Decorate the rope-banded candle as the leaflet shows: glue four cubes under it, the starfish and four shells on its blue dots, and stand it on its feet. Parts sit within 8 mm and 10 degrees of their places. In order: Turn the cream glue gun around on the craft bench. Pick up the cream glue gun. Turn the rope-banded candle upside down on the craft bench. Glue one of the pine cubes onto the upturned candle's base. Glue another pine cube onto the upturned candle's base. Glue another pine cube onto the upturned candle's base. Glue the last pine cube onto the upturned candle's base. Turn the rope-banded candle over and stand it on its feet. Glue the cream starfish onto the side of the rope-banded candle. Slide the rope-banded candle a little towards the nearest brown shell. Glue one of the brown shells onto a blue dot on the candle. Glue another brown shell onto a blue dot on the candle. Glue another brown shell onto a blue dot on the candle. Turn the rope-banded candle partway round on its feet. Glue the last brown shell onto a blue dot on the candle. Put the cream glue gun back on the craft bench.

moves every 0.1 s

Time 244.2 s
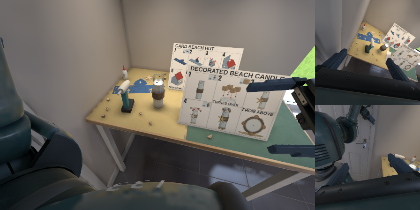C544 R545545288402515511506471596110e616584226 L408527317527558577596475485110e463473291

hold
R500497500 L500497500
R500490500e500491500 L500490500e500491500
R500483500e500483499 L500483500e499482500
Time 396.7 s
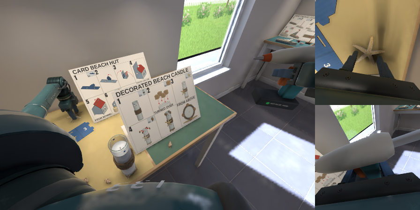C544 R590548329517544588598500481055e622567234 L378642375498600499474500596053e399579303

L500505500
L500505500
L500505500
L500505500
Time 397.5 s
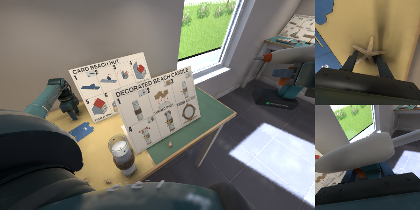C544 R590548329517544588598500481055e622567234 L378643375497600499474500596053e400580303

hold
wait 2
L499500500500500500481
hold
hold
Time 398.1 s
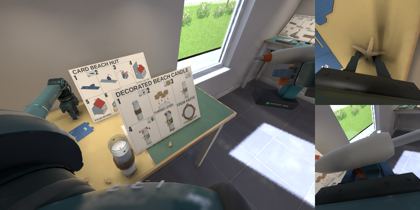C544 R590548329517544588598500481055e622567234 L378643375497600499474500596041e400580304

hold
hold
hold
L500488499500500500493
L500477500500500500504
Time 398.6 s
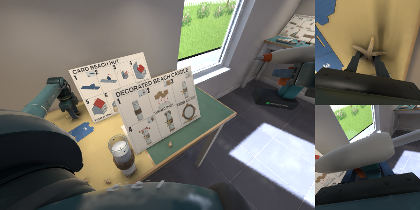C544 R590548329517544588598500481055e622567233 L378640375497600499474500596040e399579303

L500471500501499500500
L501470499502497501500
L499464496505492504500
L499458491509489508500e479498473
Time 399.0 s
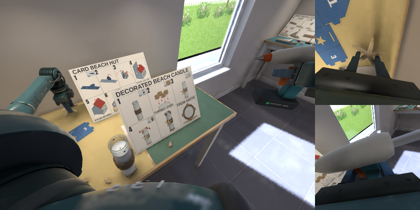C544 R590548329517544588598500481055e622567233 L378626374493600504466493594040e393576298

L502455484511491513500e480502466
L506455480512496516500e483505464
L511458481515504516500
L514463484517510514500
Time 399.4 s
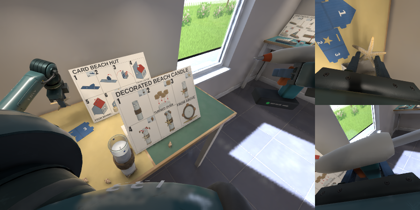C544 R590548329517544588598500481055e622567234 L382607366472593525469467589040e386578283

L512470489516511508500
L509479495513509502500
L504489499508505499500
L501496500503502499500
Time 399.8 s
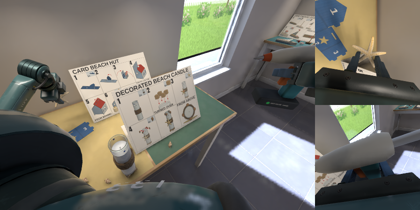C544 R590548329517544588598500481055e622567234 L385599364472586542480452585040e386583274

L500500500
hold
L501499501500501500500
L511491504504506499500
L524481507509513497500
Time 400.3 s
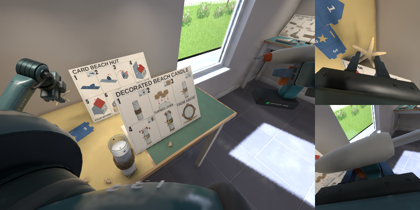C544 R590548329517544588598500481055e622567234 L388597365476585547485449584040e386584274

L535471510513519496500
L543465512516522497500
L547462512519524498500
L548462511520524499500
